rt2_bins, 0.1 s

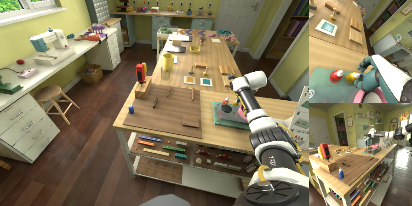R 430 -741 86, -1 -2 -100, 50 -87 1, 32, tips 15 23 125, 24 70 125, 6 70 125, -10 40 65, -22 39 59. Base. Head -23 42. Camera 75 -39 617, 67 -28 -69, -39 -92 0

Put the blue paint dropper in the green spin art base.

0 134 138 135 128 128 135 166 128 128 128 128 128 128 128 128 128 128 128 128 128 128 128 128 128 128 128 128
